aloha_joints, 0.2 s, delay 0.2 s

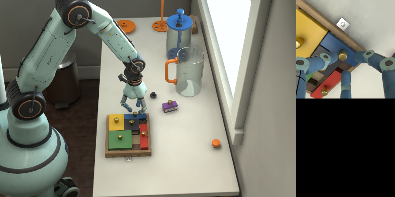R joints 5 22 122 0 28 13, 397 -37 85, 1 -1 -100, 95 -31 2, 33, tips 0 -24 146, 21 13 147, -21 13 146. Torso joints 287. Base. Camera -194 -1159 1350, 36 63 -69, 86 -50 0
[0.084, 0.392, 2.125, 0.004, 0.487, 0.230, 0.23, 0.000, -0.024, 0.146, 0.021, 0.013, 0.147, -0.021, 0.013, 0.146, 0.287, 0.000, 0.000, 0.000]

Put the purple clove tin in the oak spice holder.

[0.080, 0.468, 1.887, 0.001, 0.653, 0.005, 0.28, 0.000, -0.028, 0.147, 0.025, 0.015, 0.147, -0.024, 0.014, 0.147, 0.287, 0.000, 0.000, 0.000]
